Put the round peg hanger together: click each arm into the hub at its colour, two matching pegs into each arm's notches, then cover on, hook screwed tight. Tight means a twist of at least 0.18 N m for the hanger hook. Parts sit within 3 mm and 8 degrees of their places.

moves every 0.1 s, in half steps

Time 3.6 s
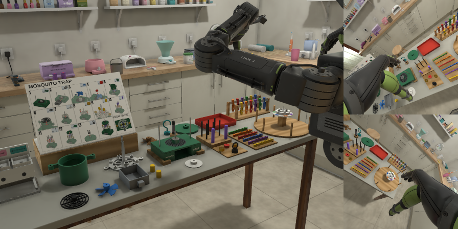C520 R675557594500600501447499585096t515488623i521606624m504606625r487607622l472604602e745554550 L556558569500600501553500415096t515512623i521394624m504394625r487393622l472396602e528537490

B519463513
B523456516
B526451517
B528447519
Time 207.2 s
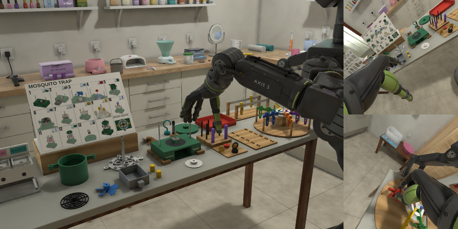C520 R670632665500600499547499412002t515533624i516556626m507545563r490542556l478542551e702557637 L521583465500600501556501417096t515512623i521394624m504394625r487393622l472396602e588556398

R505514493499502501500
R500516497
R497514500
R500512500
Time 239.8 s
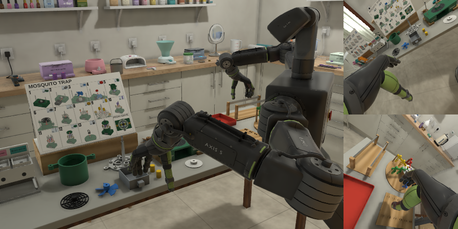C520 R584615642500600501589500545064t515506625i521584626m504585625r487585622l473584609e635557619 L485607428500600501564501423096t515512623i521394624m504394625r487393622l472396602e560578368

R426500401498408501500t500510500i500495500m500495500r500495500l500496500e486478495
R424500395498404501500t500502500i500496500m500495500r500495500l500497500e478472494
R424498395497404500500t500501500i500497500m500498500e472474495
R423498397498402501500t500499500i500499500r500499500l499500500e466476495
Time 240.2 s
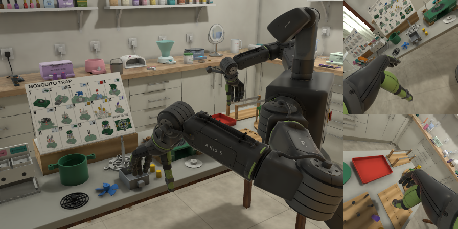C520 R567615620500600500537499593052t515512625i521579626m504579625r487579622l473581609e630552618 L485607428500600501564501423096t515512623i521394624m504394625r487393622l472396602e560578368

R422500396498402501500t500502500i500499500m500499500r500499500e464476494
R424500395497402500500t500501500e462492498
R423500397497402500500t500503500i500498500e460500499
R423500397498402501500t500501500i500499500l501500500e460494496
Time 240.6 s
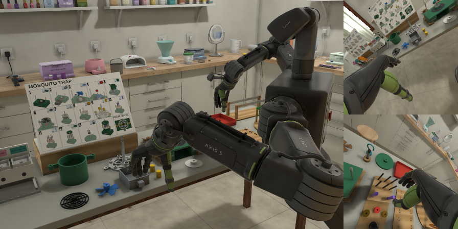C520 R551615597501600501465500594049t515514625i521578626m504579625r487579622l472581609e621549617 L485607428500600501564501423096t515512623i521394624m504394625r487393622l472396602e560578368

R422498396497402502500t500502500e462490495
R422498396497404502500e458492493
R422498399497404502500e451498491
R422500399498402501500e449498490
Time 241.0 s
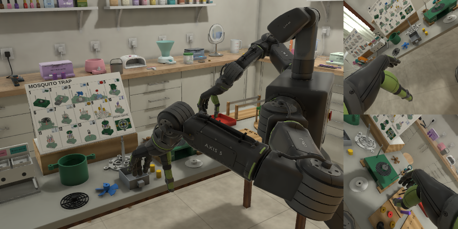C520 R535615574501600501412501547048t515515625i521578626m504579625r487579622l473581609e611546615 L485607428500600501564501423096t515512623i521394624m504394625r487393622l472396602e560578368

R423504400498404501500e440504489
R426520408497410502500e433512486
R435538421497422502500
R455562444497444502500
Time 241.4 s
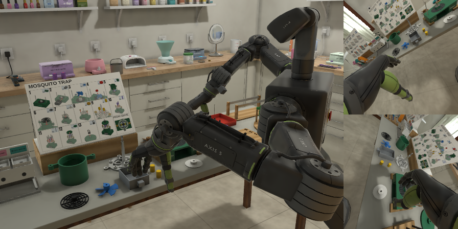C520 R521621554501600501401501486048t515516625i521578626m504579625r487579622l473581609e596548612 L485607428500600501564501423096t515512623i521394624m504394625r487393622l472396602e560578368

R471578467497466502500
R485588486498482501500
R492592496498492501500e470558502
R498594501e474564502
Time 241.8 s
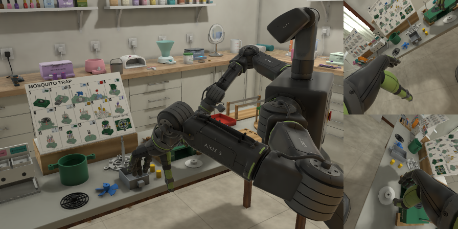C520 R517640550501600500404501473048t515516625i521578626m504579625r487579622l473581609e587559611 L485607428500600501564501423096t515512623i521394624m504394625r487393622l472396602e560578368

R501586502
R501564502
R501540502
R501516502
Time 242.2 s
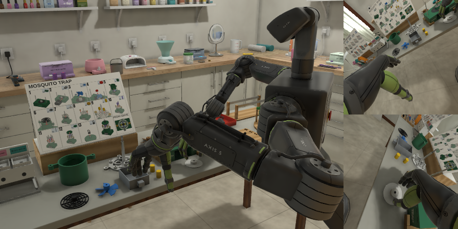C520 R517653550500600500404500473048t515516625i521578626m504579625r487579622l473581609e584571612 L485607428500600501564501423096t515512623i521394624m504394625r487393622l472396602e560578368

R501504502
hold
hold
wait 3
R502496503
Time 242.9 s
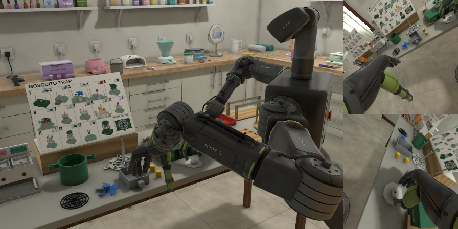C520 R517653550500600500404500474048t515516625i521578626m504579625r487579622l473581609e584571612 L485607428500600501564501423096t515512623i521394624m504394625r487393622l472396602e560578368

hold
hold
hold
R501502502
R503504500
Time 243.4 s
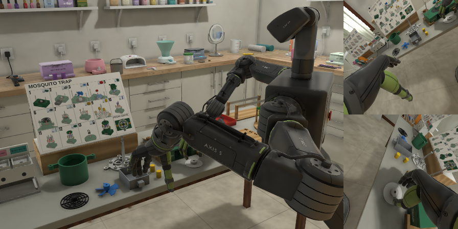C520 R518653551500600500404500474048t515516625i521578626m504579625r487579622l473581609e584571612 L485607428500600501564501423096t515512623i521394624m504394625r487393622l472396602e560578368

R503506500
R504508499
R503508500
R502508499
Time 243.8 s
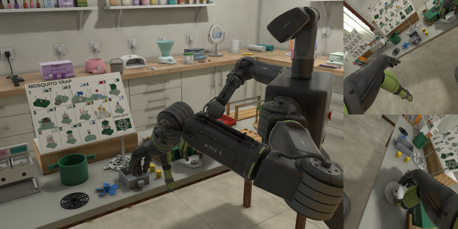C520 R518654550500600500404500474048t515516625i521578626m504579625r487579622l473581609e584573612 L485607428500600501564501423096t515512623i521394624m504394625r487393622l472396602e560578368

R502510499
R503510500
R503508500
R501508502
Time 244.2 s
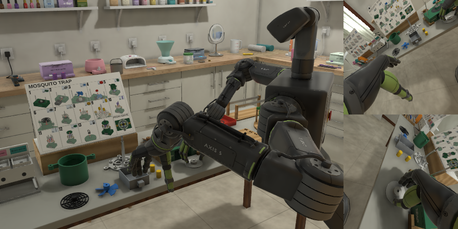C520 R518657550500600500404500474048t515516625i521578626m504579625r487579622l473581609e584575612 L485607428500600501564501423096t515512623i521394624m504394625r487393622l472396602e560578368

R501510502
R501510502
R500508500
R501498502i500501500
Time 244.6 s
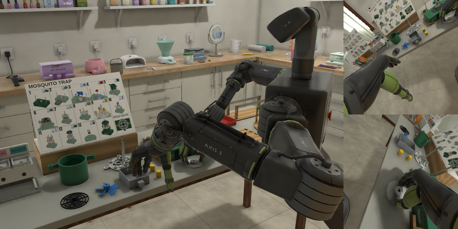C520 R518658550500600500404500473048t515515625i521577625m504578625r487579622l473581609e584576612 L485607428500600501564501423096t515512623i521394624m504394625r487393622l472396602e560578368

hold
hold
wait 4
Rt500506500i500494500m500494500r500494500l500495500
Rt500512500i500488500m500488500r500488500l500489500
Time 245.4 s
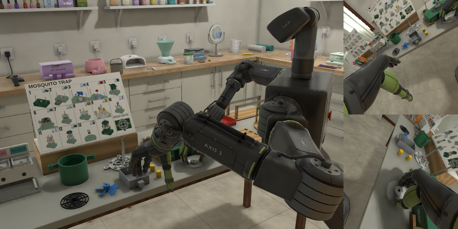C520 R518658550500600500404500474046t515517625i521577625m504577625r487577622l473580609e584576612 L485607428500600501564501423096t515512623i521394624m504394625r487393622l472396602e560578368

Rt500512500i500488500m500488500r500488500l500489500
Rt500512500i500487500m500487500r500487500l500490500
Rt500504499i500497500m500498500r500494500l500492500
Rt501508497i500496498m500500499
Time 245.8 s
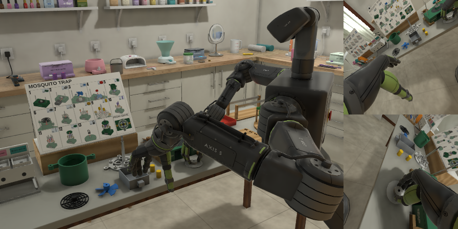C520 R518658550500600500404500474024t515526625i521566626m504564626r487562622l473566610e584576612 L485607428500600501564501423096t515512623i521394624m504394625r487393622l472396602e560578368

Rt501514495i499494497m500500498
Ri499493498
Rt501513497i499490498m500496499r500498500l500498500
hold
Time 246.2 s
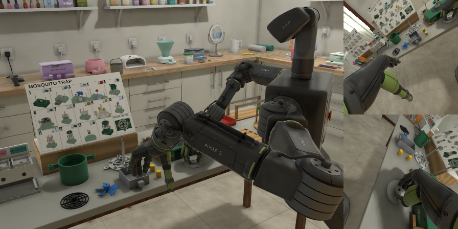C520 R518658550500600500404500473023t515529624i521567626m504565625r487562622l473563610e584576612 L485607428500600501564501423096t515512623i521394624m504394625r487393622l472396602e560578368

hold
Ri500490497
Rt501508498i500492498m500498499
E498500
Ri500493498 E484497
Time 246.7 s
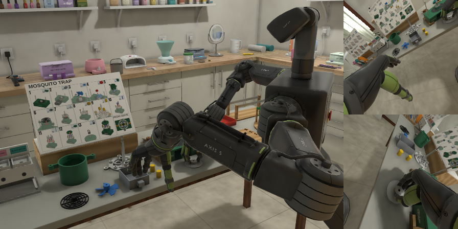C520 R518658550500600500404500474023t515528624i521566626m504564625r487560622l473562610e584576612 L485607428500600501564501423096t515512623i521394624m504394625r487393622l472396602e560578368

Rt501509498 E458492
E425485
E393478
E369473
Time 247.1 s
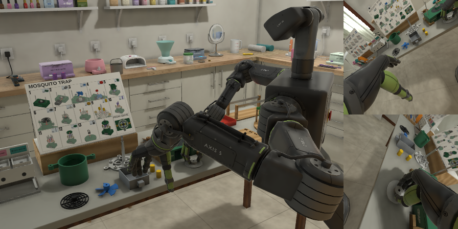C520 R518658550500600500404500474023t515528624i521566625m504564625r487560622l473562610e584576612 L485607428500600501564501423096t515512623i521394624m504394625r487393622l472396602e560578368

E355471
E353470
E363472
E384477
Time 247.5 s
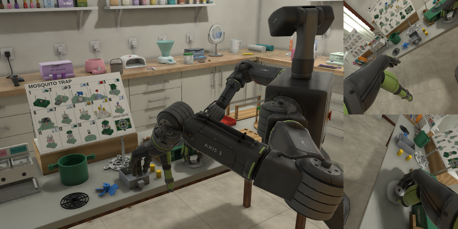C520 R518658550500600500404500474023t515528624i521566625m504564625r487560622l473562610e584576612 L485607428500600501564501423096t515512623i521394624m504394625r487393622l472396602e560578368

E415483
E450490
hold
hold
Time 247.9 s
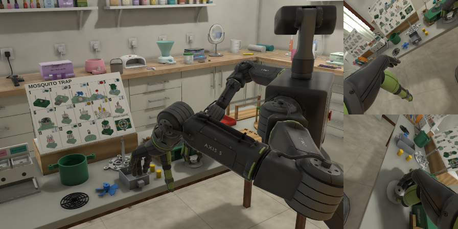C520 R518658550500600500404500474023t515528624i521566625m504564625r487560622l473562610e584576612 L485607428500600501564501423096t515512623i521394624m504394625r487393622l472396602e560578368

hold
hold
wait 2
R502484500
R502466500
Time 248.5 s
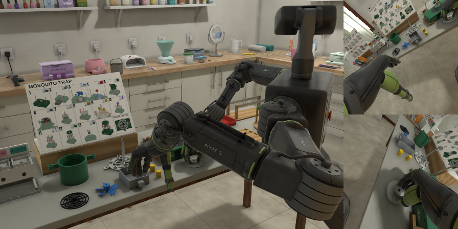C520 R518657550500600500404500474023t515528624i521566625m504564625r487560622l473562610e584575612 L485607428500600501564501423096t515512623i521394624m504394625r487393622l472396602e560578368

R500436500
R500410502
R503388503e519412495
R510380506e534406498
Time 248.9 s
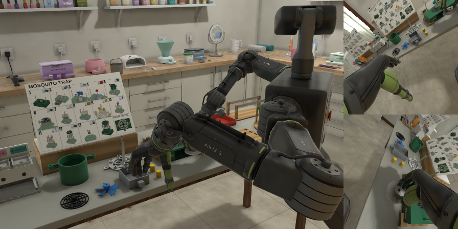C520 R518639550500600500404500474023t515528624i521566625m504564625r487560622l473562610e587562612 L485607428500600501564501423096t515512623i521394624m504394625r487393622l472396602e560578368

R525384518t501510498i499492498e559420506
R542394537t502512497i499491498e584440514
R565422556t502513496i499490497e609470524
R583450570e629500530
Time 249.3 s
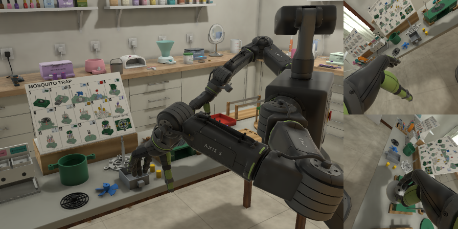C520 R527618557500600500404500474022t515528624i521567626m504564625r487560622l473562610e605549615 L485607428500600501564501423096t515512623i521394624m504394625r487393622l472396602e560578368

R592478580t501514496i500489497m501497499r500499500l500499500e639532527
R594494582e645552520
R596500581
R596500581
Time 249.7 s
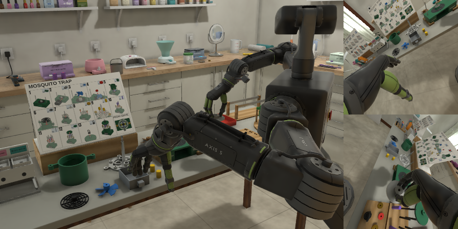C520 R547614574499600500404499474022t515529624i521567625m504564625r487559622l472561609e636560619 L485607428500600501564501423096t515512623i521394624m504394625r487393622l472396602e560578368

R594502582
R595502584
R595502584
R595502584e583596442
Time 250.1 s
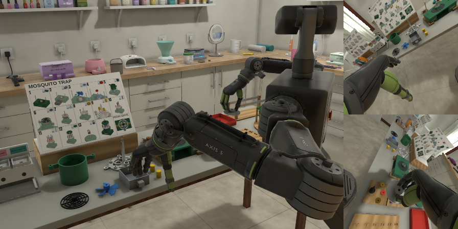C520 R567614591499600500404499474022t515529624i521566625m504564625r487559622l472561609e663581611 L485607428500600501564501423096t515512623i521394624m504394625r487393622l472396602e560578368

R595502584e566588440
R595502586e550572444
R595502586e539554451
R595502586e527540460
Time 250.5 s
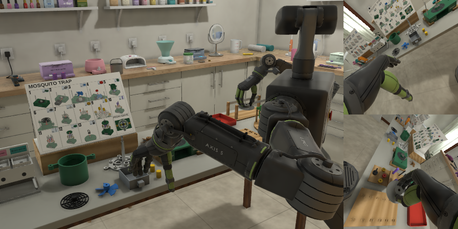C520 R588614609499600500404499473022t515529624i521566625m504564625r487559622l472561609e675597599 L486607428500600501564501423096t515512623i521394624m504394625r487393622l472396602e560578368

R595502586e519528469
R595502586e515518476
R595502584e509508485
R595502584
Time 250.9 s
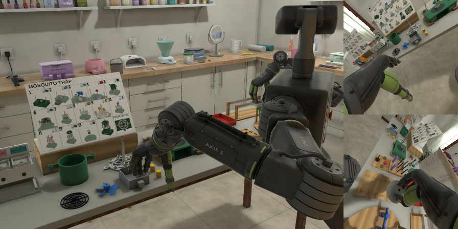C520 R608614626498600500404499473022t515529624i521566625m504564625r487559622l472561609e679602593 L485606428500600501564501423096t515512623i521394624m504394625r487393622l472396602e560578368

R597502583e512474499
R597502583e517454502
R594506582e514446507
R590514579e503454514
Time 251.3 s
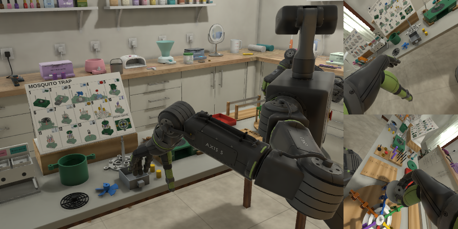C520 R628615644499600500404499473022t515529624i521566625m504564625r487559622l472561609e681595593 L486607428500600501564501423096t515512623i521394624m504394625r487393622l472396602e560578368

R574528566
R556540550
R532542529
R513534511
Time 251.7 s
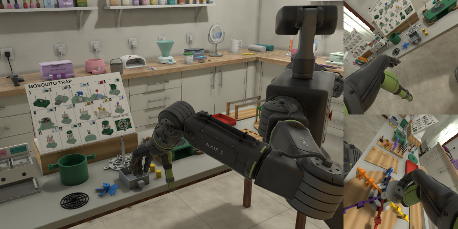C520 R641622654499600500404499474022t515529624i521566625m504564625r487559622l472561609e680591595 L486606428499600501564501423096t515512623i521394624m504394625r487393622l472396602e560578368

R502518501
Rt501509498i499491497m500498500
hold
Ri499491498
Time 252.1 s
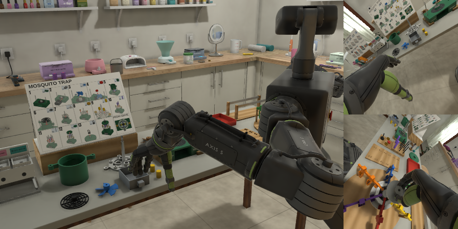C520 R641625655500600501404500474023t515528624i521566625m504564625r487559622l472561609e681592595 L486606428499600501564501423096t515512623i521394624m504394625r487393622l472396602e560578368

R498498499500498500500m500499500
hold
hold
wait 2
R496500501
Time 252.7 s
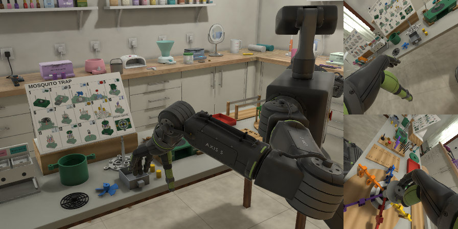C520 R641625655500600501404500473023t516528624i521566626m504564625r487559622l472561609e681592595 L486606428499600501564501423096t515512623i521394624m504394625r487393622l472396602e560578368

R494500500
hold
hold
R498498500
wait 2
R500498498
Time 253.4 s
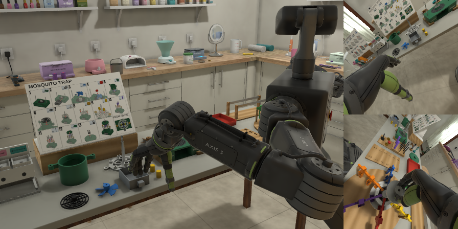C520 R641625655500600501404500473023t516528624i521566626m504564625r487559622l472561609e681592595 L486606428499600501564501423096t515512623i521394624m504394625r487393622l472396602e560578368

R503498495
R505500495
R506500492
R506500492
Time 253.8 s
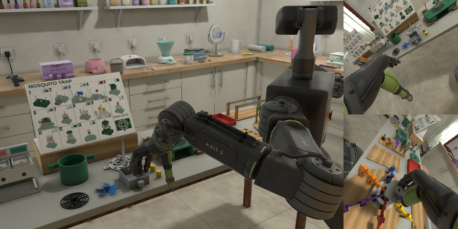C520 R642625653500600501404500473023t516528624i521566626m504564625r487559622l472561609e682592594 L486606428499600501564501423096t515512623i521394624m504394625r487393622l472396602e560578368

R506500492
R506500492
R506500492
R507502494
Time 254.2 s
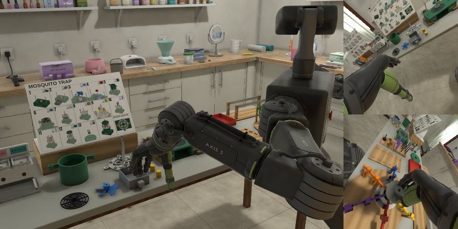C520 R644625652500600501404500473023t516528624i521566626m504564625r487559622l472561609e683593592 L486606428499600501564501423096t515512623i521394624m504394625r487393622l472396602e560578368

R507504494
R505506495
R501506496
R500508498
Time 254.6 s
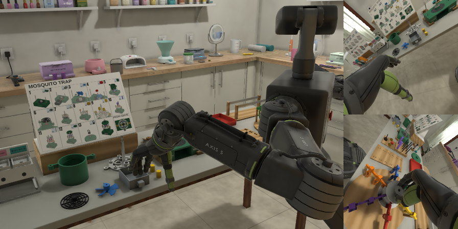C520 R645627651500600501404500473023t516528624i521566626m504564625r487559622l472561609e684594591 L486606428499600501564501423096t515512623i521394624m504394625r487393622l472396602e560578368

R498510500t500509498m500498499
R498510500
R498510500
R498510500
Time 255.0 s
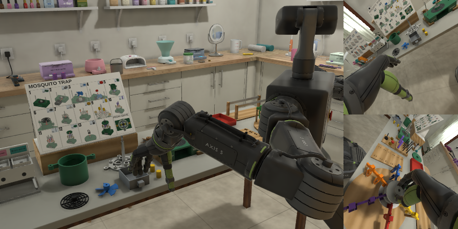C520 R645629651500600501404500473023t515528624i521566626m504564625r487559622l472561609e684594590 L486606428500600501564501423096t515512623i521394624m504394625r487393622l472396602e559578368

R498510500
R498510500
R498510500
R498510499
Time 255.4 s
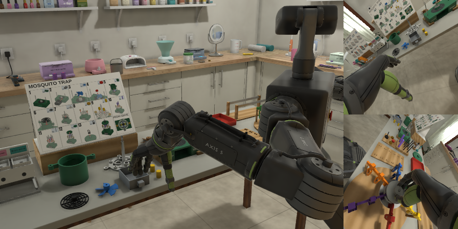C520 R645632651500600501404500473023t515528624i521566626m504564625r487559622l472561609e684595590 L486607428500600501564501423096t515512623i521394624m504394625r487393622l472396602e559578368

R498510499
R498510500e498510499
R498508500
R498508500
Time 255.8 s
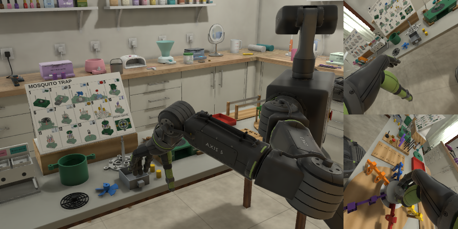C520 R645634651499600501404500473023t515527624i521566625m504564625r487559622l472561609e684596590 L486606428499600501564501423096t515512623i521394624m504394625r487393622l472396602e560578368

R498498500
Rt501512498
hold
hold
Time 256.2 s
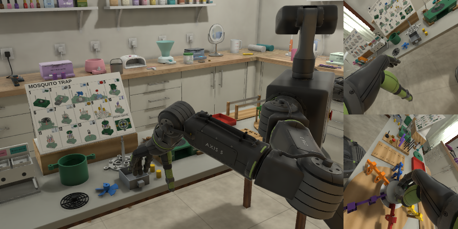C520 R645634651500600501404500473023t515528625i521566626m504564625r487559622l472561609e684596590 L486607428500600501564501423096t515512623i521394624m504394625r487393622l472396602e560578368

Ri500491497
hold
Rt501509498i500491498 E503501
E521505
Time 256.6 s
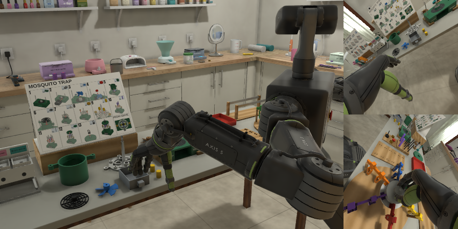C520 R645634651500600501404500473023t515528625i521566626m504564625r487559622l472561609e684596590 L486607428500600501564501423096t515512623i521394624m504394625r487393622l472396602e560578368

E550510
E579516
E591519
E582517
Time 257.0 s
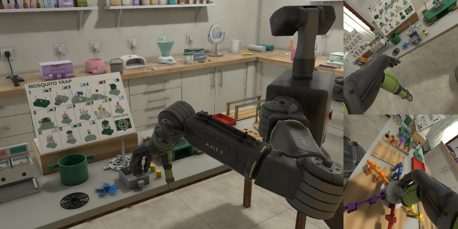C520 R645634651500600501404500473023t515528625i521566626m504564625r487559622l472561609e684596590 L486607428499600501564501423096t515512623i521394624m504394625r487393622l472396602e560578368

E554511
hold
hold
hold
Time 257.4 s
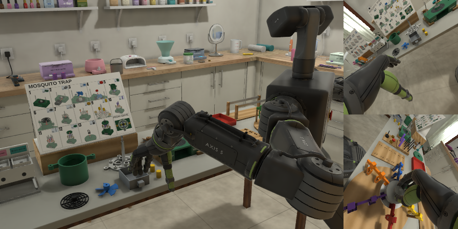C520 R645634651500600501404500473023t515528625i521566626m504564625r487559622l472561609e684596590 L486607428499600501564501423096t515512623i521394624m504394625r487393622l472396602e560578368

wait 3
Rt501507498i499494498m500499500
Rt500502500i500498500
Rt500499500i500501500m500501500r500501500l500501500
Rt500497500i500503500m500503500r500504500l500504500
Rt500495500i500505500m500506500r500506500l500506500
Rt500484499i500516499m500516500r500520500l500518500
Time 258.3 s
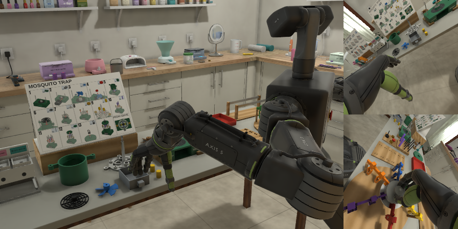C520 R645634651500600501404500473032t515523625i521570626m504569625r487564622l472566610e684596590 L486606428499600501564501423096t515512623i521394624m504394625r487393622l472396602e560578368

Ri500519499m500516500l500517500
Ri500517499l501514499
Ri500504500r500508500l500508499
Rt500499500i500497500l500505500
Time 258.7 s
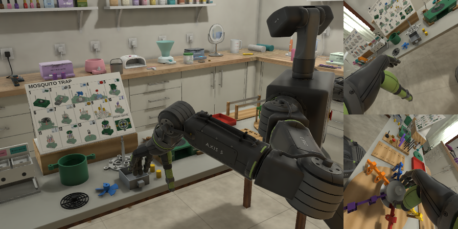C520 R645634651500600501404500473061t515510624i521587625m504583625r487582622l473584609e684596590 L486606428500600501564501423096t515512623i521394624m504394625r487393622l472396602e560578368

R498496500
R498484500
R498466500
R496442499
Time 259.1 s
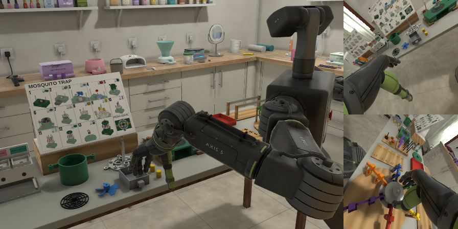C520 R645629651500600501404500473059t515510624i521584625m504583625r487584622l472586609e684595590 L486606428499600501564501423096t515512623i521394624m504394625r487393622l472396602e560578368

R490426500
R462432498500502500500e497470516
R429448495500504500500e495472515
R400468490498506498500e488484518
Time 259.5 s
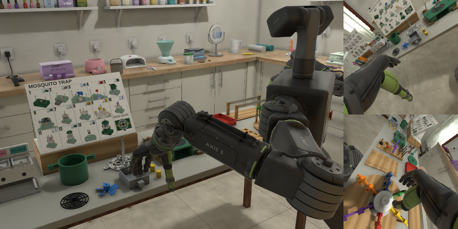C520 R635616650500600501403500475059t515510624i521584625m504583625r487584622l472586610e683590593 L486606428499600501564501423096t515512623i521394624m504394625r487393622l472396602e560578368

R377482489500508500500
R372492488500508500500
R372498488500508500500
R370500488500508502500
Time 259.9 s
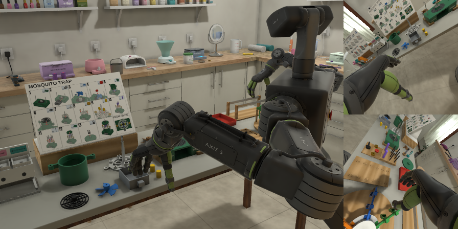C520 R608615647501600500402501481059t515510624i521584625m504583625r487584622l472586610e678586599 L485607428500600501564501423096t515512623i521394624m504394625r487393622l472396602e560578368

R370500488500508502500
R370500488500508500500
R370500488502508500500
R372500488502506502500
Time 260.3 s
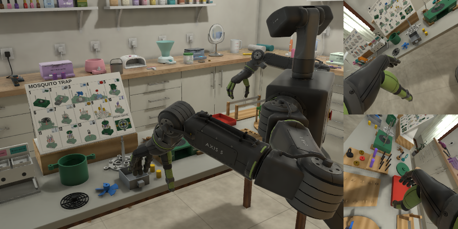C520 R580615644501600500401501486059t515510624i521584625m504583625r487584622l472586610e666579609 L485607428500600501564501423096t515512623i521394624m504394625r487393622l472396602e560578368

R371500490502506502500
R369500490500508502500
R369500490500508500500e406466535
R371500490502508500500e401464529
